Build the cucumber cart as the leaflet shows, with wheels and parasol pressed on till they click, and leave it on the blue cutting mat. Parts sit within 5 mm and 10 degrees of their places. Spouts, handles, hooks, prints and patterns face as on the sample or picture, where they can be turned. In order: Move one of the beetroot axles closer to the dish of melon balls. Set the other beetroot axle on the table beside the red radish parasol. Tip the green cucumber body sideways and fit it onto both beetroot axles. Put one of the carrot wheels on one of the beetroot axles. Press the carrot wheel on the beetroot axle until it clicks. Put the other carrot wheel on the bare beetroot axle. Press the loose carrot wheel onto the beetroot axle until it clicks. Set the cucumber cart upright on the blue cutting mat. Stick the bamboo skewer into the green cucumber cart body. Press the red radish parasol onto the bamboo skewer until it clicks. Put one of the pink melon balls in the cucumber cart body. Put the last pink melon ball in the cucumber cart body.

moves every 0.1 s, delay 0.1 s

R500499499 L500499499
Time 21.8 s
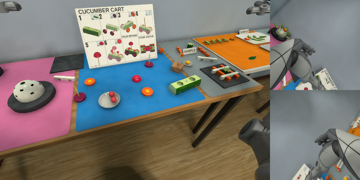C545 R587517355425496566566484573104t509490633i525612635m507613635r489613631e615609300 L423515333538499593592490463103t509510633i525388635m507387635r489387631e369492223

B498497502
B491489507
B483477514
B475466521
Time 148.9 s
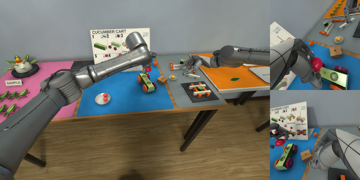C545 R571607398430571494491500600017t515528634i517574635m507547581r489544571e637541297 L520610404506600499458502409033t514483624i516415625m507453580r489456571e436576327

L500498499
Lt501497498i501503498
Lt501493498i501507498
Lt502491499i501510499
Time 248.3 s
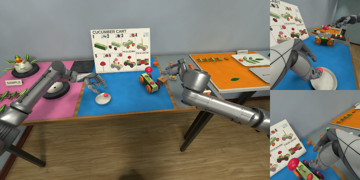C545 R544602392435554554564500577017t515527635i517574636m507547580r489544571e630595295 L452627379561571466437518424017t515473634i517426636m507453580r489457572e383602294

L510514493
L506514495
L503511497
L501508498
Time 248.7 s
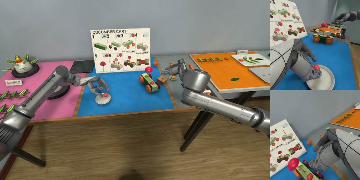C545 R544602392435554554564500577017t515527635i517574636m507547580r489544571e630595295 L455633377561571466437518424017t515473634i517426636m507453580r489457572e384605292

hold
L500501499
hold
Lt501496500i500504500
Lt501493500i500508500
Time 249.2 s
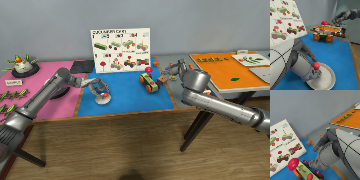C545 R544602392435554554564500577017t515527635i517574636m507547580r489544571e630595295 L455635377561571466437518424017t515473634i517426636m507453580r489457572e385606292

Lt502490500i500506500
Lt501496500i500506500
Lt500498499i501505498m500500499r500500499
Lt500498499i501507498m500500497r500500497
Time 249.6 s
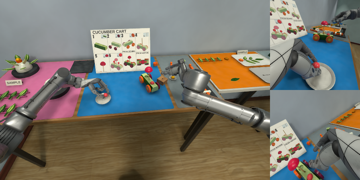C545 R544602392435554554564500577017t515527635i517574636m507547580r489544571e630595295 L455635377561571466437518424010t516467635i516430636m507453580r489457572e385606292

Lt500496498i501505498m500500496r500500497
Li500503499r500500497
Lt500495499m500500497r500499497
hold
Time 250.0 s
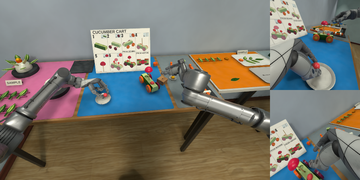C545 R544602392435554554564500577017t515527635i517574636m507547580r489544571e630595295 L455635377561571466437518424011t515469634i517432635m507453577r489457568e385606292

hold
L500496499
L500492499
L502487501
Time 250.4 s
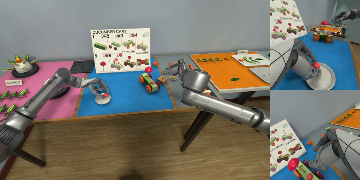C545 R544602392435554554564500577017t515527635i517574636m507547580r489544571e630595295 L455635377561571466437518424011t515469634i517431635m507453575r489456566e385606292

L506483503499499500500
L517482509498498501500
L528484515498496501500m500500498r500500499
L539487522497495501500
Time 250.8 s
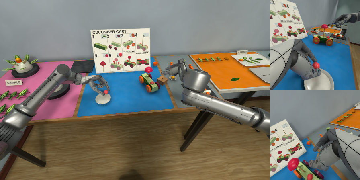C545 R544602392436554554564500577017t515527635i517574636m507547580r489544571e630595295 L458629379561571466438516423011t515469634i517431635m507453575r489456566e385603294

L545489527497494501500
L549489529496494502500
L550489528496494502500
L550489529497493502500e539485530
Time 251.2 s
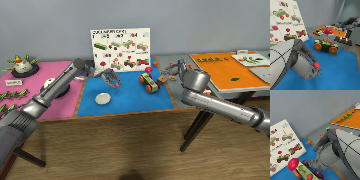C545 R544602392436554554564500577017t515527635i517574636m507547580r489544571e629595295 L476625389562570466443511418011t515469634i517431635m507453573r489456565e397600305

L549490528497493501500e541483528
L549489529497493501500
L549489528497493501500
L547491526497493502500
